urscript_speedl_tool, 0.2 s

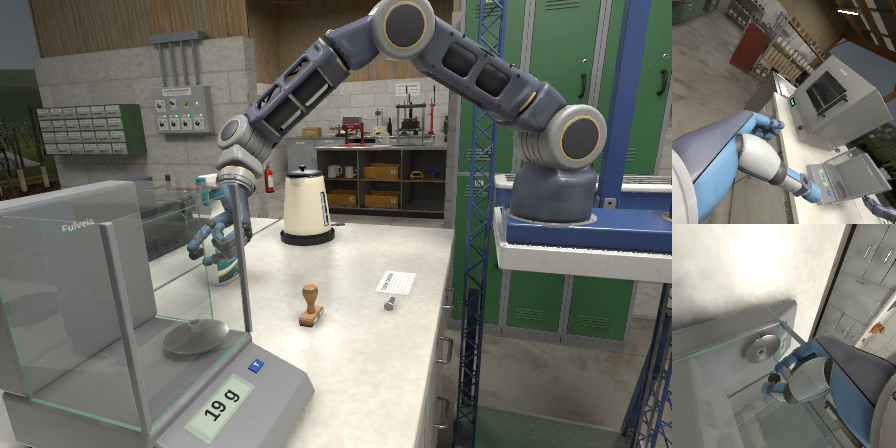R -210 200 572, -66 48 -57, 74 53 -41, 11, tips 13 20 105, 13 51 105, 6 37 63, -8 34 56. L 454 37 286, -95 5 31, 28 -28 92, 81, tips 13 10 103, 18 -89 104, 3 -89 105, -11 -90 102. Camera 396, -1 27 96, 100 3 0

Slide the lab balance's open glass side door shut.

speedl(in_tool([-0.050, 0.132, -0.070, 0.00, 0.00, 0.00]), a=5) # right
rq_move(255) # right
set_thumb([-0.002, 0.017, -0.002]) # right
set_index([0.000, 0.000, 0.000]) # right
set_middle([0.000, 0.000, 0.000]) # right
set_ring([0.000, 0.000, 0.000]) # right
speedl(in_tool([0.000, 0.000, -0.001, 0.00, 0.00, 0.00]), a=5) # left
rq_move(0) # left
set_thumb([0.000, 0.000, 0.000]) # left
set_index([0.000, 0.000, 0.000]) # left
set_middle([0.000, 0.000, 0.000]) # left
set_ring([0.000, 0.000, 0.000]) # left
